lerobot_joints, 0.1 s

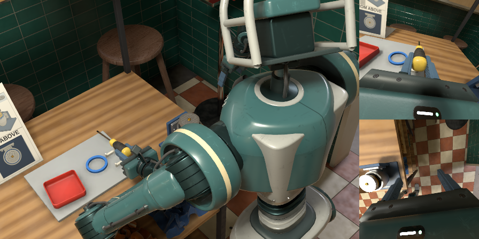R joints 31 56 -30 117 -123 94 34, 447 -298 194, 28 3 -96, 8 -100 0, 90. L joints 39 36 -92 100 -44 -71 -72, 507 135 92, 98 -1 -19, -1 -100 -2, 29. Torso joints 484. Base. Camera -403 612 1172, 57 -45 -69, -66 -75 -5
{"right_j1.pos": 31.1, "right_j2.pos": 55.6, "right_j3.pos": -29.9, "right_j4.pos": 116.9, "right_j5.pos": -123.5, "right_j6.pos": 94.3, "right_j7.pos": 34.5, "right_grip.pos": 82, "left_j1.pos": 39.2, "left_j2.pos": 36.2, "left_j3.pos": -91.8, "left_j4.pos": 99.8, "left_j5.pos": -43.9, "left_j6.pos": -70.9, "left_j7.pos": -71.9, "left_grip.pos": 26, "t1.pos": 483.7, "forward.pos": 0.0, "left.pos": 0.0, "turn_left.pos": 0.0}

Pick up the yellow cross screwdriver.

{"right_j1.pos": 31.1, "right_j2.pos": 55.6, "right_j3.pos": -29.9, "right_j4.pos": 116.9, "right_j5.pos": -123.4, "right_j6.pos": 94.3, "right_j7.pos": 34.5, "right_grip.pos": 82, "left_j1.pos": 44.1, "left_j2.pos": 39.7, "left_j3.pos": -92.1, "left_j4.pos": 111.5, "left_j5.pos": -32.7, "left_j6.pos": -73.0, "left_j7.pos": -82.3, "left_grip.pos": 0, "t1.pos": 483.3, "forward.pos": -0.1, "left.pos": 0.1, "turn_left.pos": 0.0}
